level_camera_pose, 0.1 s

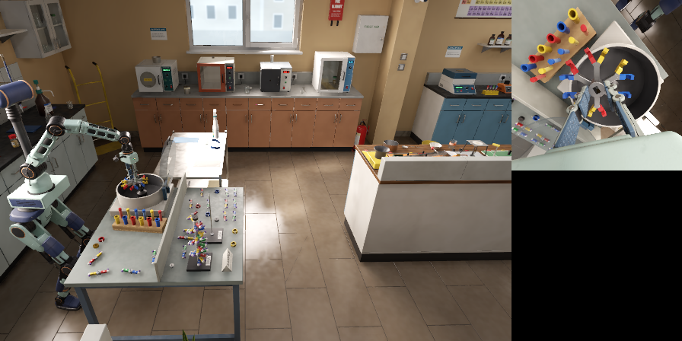R -776 1088 1745, 1 100 0, -87 1 49, 34. Base. Camera 1351, 1 51 86, 100 -1 0
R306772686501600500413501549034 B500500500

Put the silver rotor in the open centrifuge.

R305771702501600501407500536025
